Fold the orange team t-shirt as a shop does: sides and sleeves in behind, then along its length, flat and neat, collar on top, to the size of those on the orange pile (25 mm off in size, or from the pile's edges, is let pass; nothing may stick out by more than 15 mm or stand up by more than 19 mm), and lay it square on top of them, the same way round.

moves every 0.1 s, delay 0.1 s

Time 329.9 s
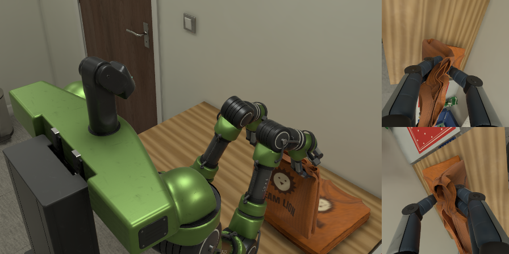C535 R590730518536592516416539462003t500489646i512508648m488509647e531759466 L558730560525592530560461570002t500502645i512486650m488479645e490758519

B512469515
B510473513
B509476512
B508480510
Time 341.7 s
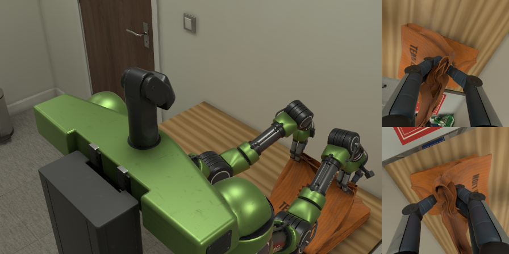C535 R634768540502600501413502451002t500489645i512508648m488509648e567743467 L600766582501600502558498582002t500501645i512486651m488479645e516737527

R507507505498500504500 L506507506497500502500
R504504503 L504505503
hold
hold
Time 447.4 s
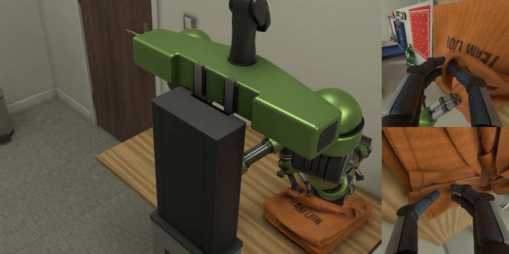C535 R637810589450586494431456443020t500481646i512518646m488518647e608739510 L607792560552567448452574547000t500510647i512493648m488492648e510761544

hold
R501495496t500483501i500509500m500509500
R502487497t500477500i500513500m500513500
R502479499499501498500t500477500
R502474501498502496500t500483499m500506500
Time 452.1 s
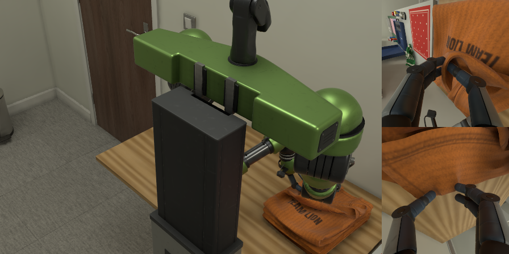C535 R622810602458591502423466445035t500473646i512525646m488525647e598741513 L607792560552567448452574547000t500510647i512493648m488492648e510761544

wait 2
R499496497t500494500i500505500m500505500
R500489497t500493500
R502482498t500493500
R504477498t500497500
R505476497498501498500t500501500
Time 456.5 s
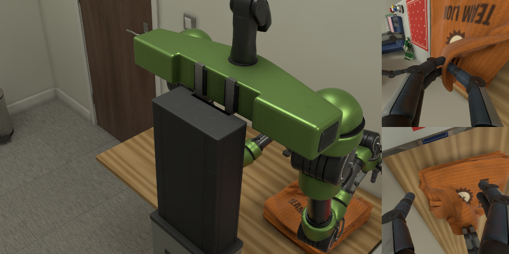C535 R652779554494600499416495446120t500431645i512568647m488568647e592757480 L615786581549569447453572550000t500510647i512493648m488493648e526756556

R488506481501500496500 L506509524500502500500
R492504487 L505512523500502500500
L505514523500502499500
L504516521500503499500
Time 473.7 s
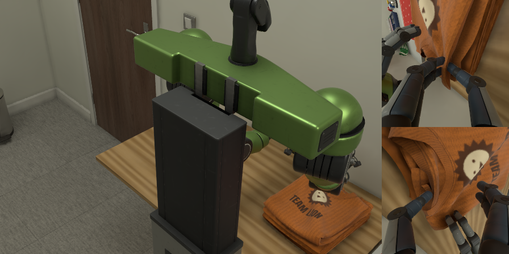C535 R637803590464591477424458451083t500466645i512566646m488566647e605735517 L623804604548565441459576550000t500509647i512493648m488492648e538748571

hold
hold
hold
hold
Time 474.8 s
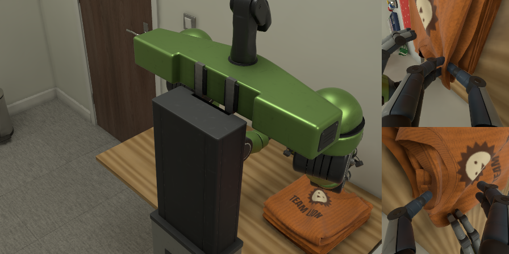C535 R639803590464591477424458451083t500466645i512566646m488566647e606734517 L623806604548564441459576550000t500509647i512493648m488492648e538748572

R510501486
R507504486
R504507487
R502510491
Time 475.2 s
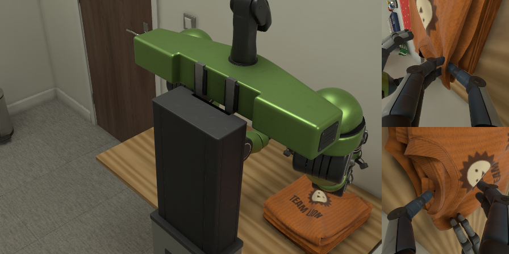C535 R643803587464591477424458451083t500466645i512566646m488566647e607736515 L623806604548564441459576550000t500509647i512493648m488492648e538748572

R500511494
R499512497
R499511498
R499508498
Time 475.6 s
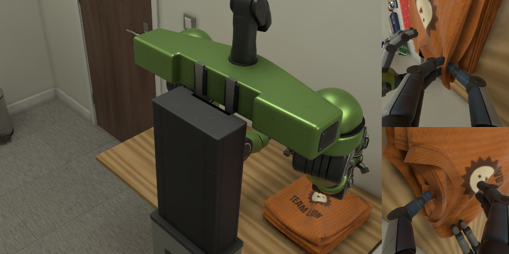C535 R643807585464591477424458451083t500466645i512566646m488566647e607737514 L623806604548564441459576550000t500509647i512493648m488492648e538748572

hold
hold
hold
hold
R499498499
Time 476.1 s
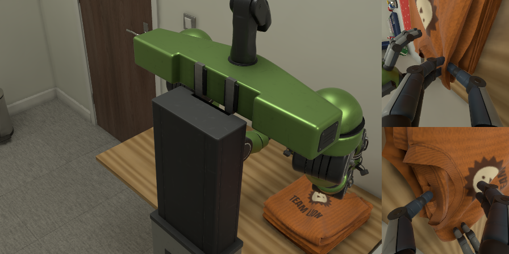C535 R643809585465591478424458451081t500468645i512566646m488566647e607737514 L623805604548564441459576550000t500509647i512493648m488492648e538748572

R498494499
R498491499
R498488499
R497488500
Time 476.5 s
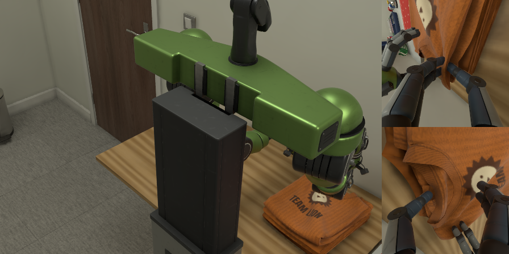C535 R643807585464591477424458451082t500467645i512566646m488566647e607737514 L623806604548564441459576550000t500509647i512493648m488492648e538748572

R496489500
R493492497
R490495494
R489500492
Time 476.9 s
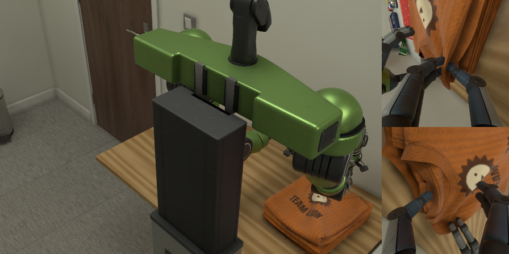C535 R642804585464591477424458451083t500466645i512566646m488566647e606737513 L623806604548564441459576550000t500509647i512493648m488492648e538748572

R490504492
R492507492
R493508493
R495508495
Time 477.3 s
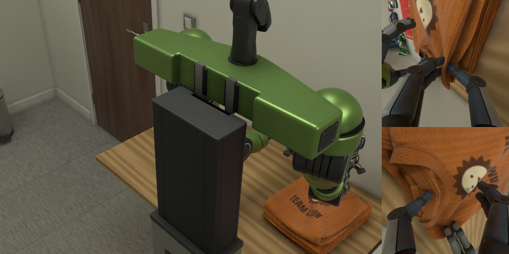C535 R639806582464591477424458451083t500466645i512566646m488566647e604740510 L623805604548564441459576550000t500509647i512493648m488492648e538748572

R496507495
R497505497
hold
hold
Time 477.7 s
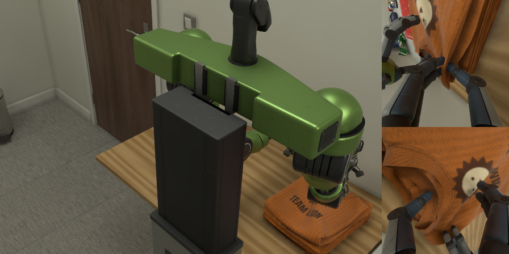C535 R638808581464591477424458451083t500466645i512566646m488566647e603742509 L623806604548564441459576550000t500509647i512493648m488492648e538748572

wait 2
R501499500
R503499501
R505499503
R506499504
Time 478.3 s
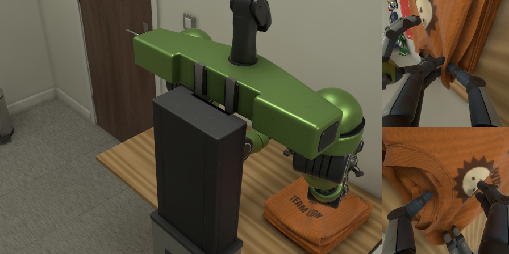C535 R638808582464591477424458451083t500466645i512566646m488566647e603741510 L623806604548564441459576550000t500509647i512493648m488492648e538748572

R506499505
R506499506
R506499505
R505500504
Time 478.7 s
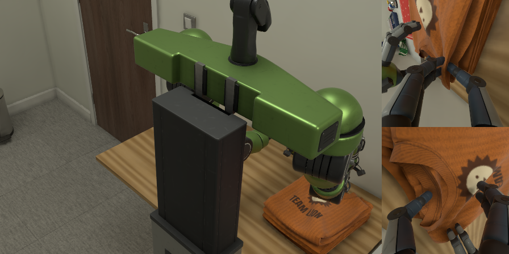C535 R640808583464591477424458451083t500466645i512566646m488566647e605739512 L623806604548564441459576550000t500509647i512493648m488492648e538748572

hold
hold
R500499499
hold
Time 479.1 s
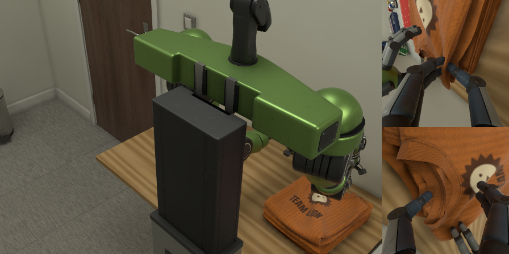C535 R641808585464591477424458451083t500466645i512566646m488566647e606737514 L623806604548564441459576550000t500509647i512493648m488492648e538748572

hold
R499496498
R497493497
R496492495
R494493494
R492495492
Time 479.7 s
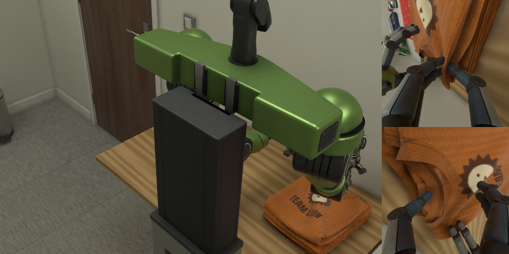C535 R641807584464591477424458451083t500466645i512566646m488566647e605738513 L623806604548564441459576550000t500509647i512493648m488492648e538748572

R490498490
R491502491
R493504493
R495507495
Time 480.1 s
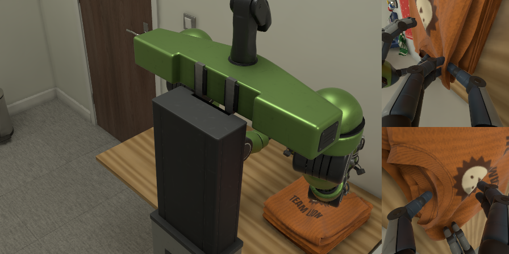C535 R638806582464591478424458451083t500466645i512566646m488566647e603741510 L623806604548564441459576550000t500509647i512493648m488492648e538748572

R497509497
R499507499
R501504500
R503501502
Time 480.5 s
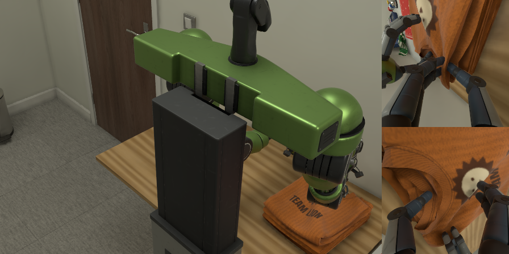C535 R637808581464591477424458451082t500467645i512566646m488566647e603742509 L623806604548564441459576550000t500509647i512493648m488492648e538748572

R504501503
R505501504
R505500504
R505500504t500497501
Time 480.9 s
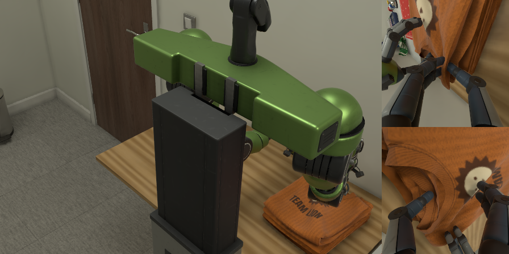C535 R638809582464591477424458451080t500469645i512566646m488566647e604741510 L623805604548564441459576550000t500509647i512493648m488492648e538748572

R504500503 L500499499
R503500502
hold
hold
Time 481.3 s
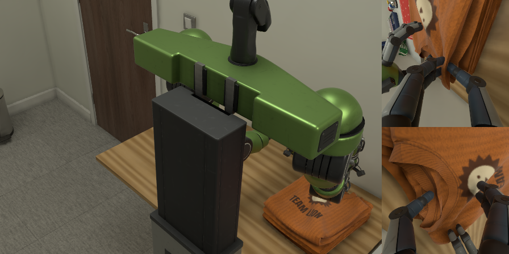C535 R640809584464591477424458451079t500470645i512566646m488566647e605739512 L623805604548564441459576550000t500509647i512493648m488492648e538748572

hold
R501491499
R501483500
R501477499501500499500
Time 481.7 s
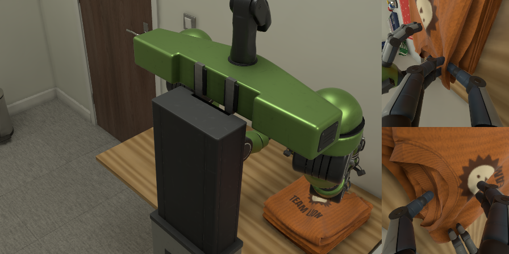C535 R640808584464591477424458451081t500468645i512566646m488566647e605739512 L623805604548564441459576550000t500509647i512493648m488492648e538748572

R500476498501500498500
R500482498501500498500
hold
R500495499
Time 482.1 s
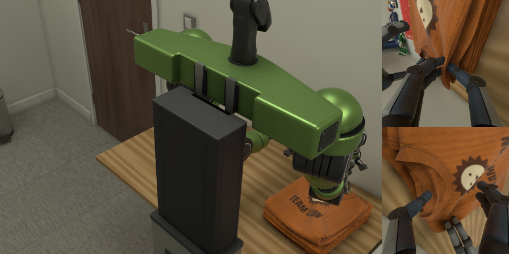C535 R641801584466592478423460450083t500466646i512566646m488566647e604740511 L623805604548564441459576550000t500509647i512493648m488492648e538748572

hold
hold
hold
R501492494502500497500t500479500i500487500m500487500 L499500499
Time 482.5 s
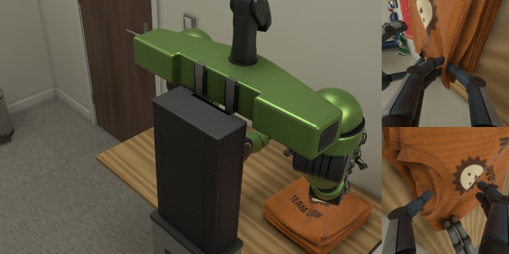C535 R641801584466592478423460450083t500466646i512566646m488566647e604740511 L623806604548564441459576550000t500509647i512493648m488492648e538748572

R503485488504500494500t500471500i500496500m500496500 L499501499500500499500
R506481481506500492500t500473500i500505500m500505500 L498502499
R507480475506500491500t500482499 L498503499499500499500
R508480471506500491500 L498503500499500499500
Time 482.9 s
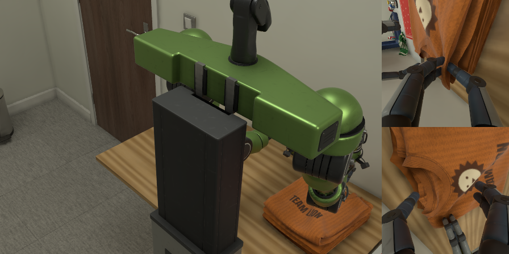C535 R642797580472594483421467449110t500438646i512564647m488565647e602744507 L623806604549564441459577550000t500509647i512493648m488492648e538748572

R508481468506500490500 L499504500499500499500
R507481468506500491500 L499504500
R505482468506500491500t500499500 L499504500499500499500
R503483468505500492500 L499503500
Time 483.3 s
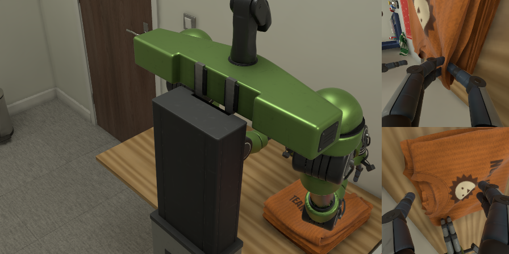C535 R645791571482598490418479447119t500432646i512568647m488568647e598751496 L623808605549563440460578549000t500509647i512493648m488492648e538747572

R501484467505500492500 L498503500
R499486468504500493500
R497487468504500493500
R496489470504500493500
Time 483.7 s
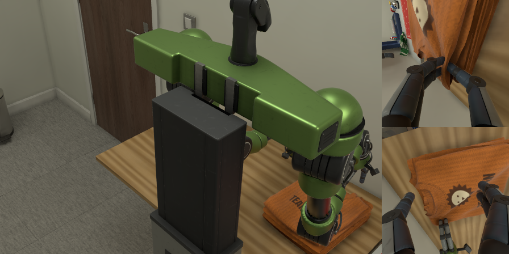C535 R646786561491599495416490446120t500431646i512568647m488568647e593756486 L622809605550562439461578548000t500509647i512493648m488492648e538747573

R496490471504500494500
R496492474503500495500 L500499499
R497493478502500496500
R497495485502500497500
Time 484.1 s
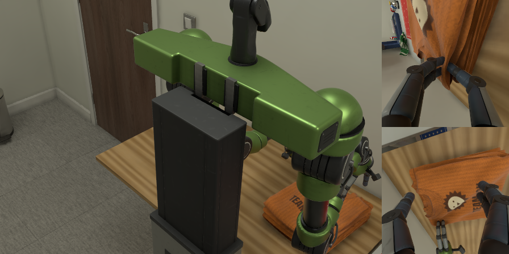C535 R645783552498600499416498446120t500431646i512568647m488568647e587759477 L622809605550562439461578548000t500509647i512493648m488492648e538747573

hold
hold
hold
hold
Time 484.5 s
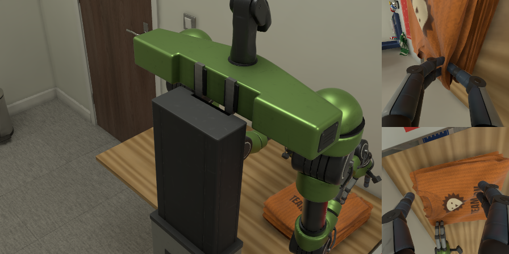C535 R644782549500600501416500446120t500431646i512568647m488568647e585760473 L622809605550562439461578548000t500509647i512493648m488492648e538747573

hold
L500498498m500517491
L500497498t500486492i500510494m500509495
L501496497t500505497i500493498m500492498
L501496497t500518499i500481499m500482499
L501496497t500521500i500479500m500480500
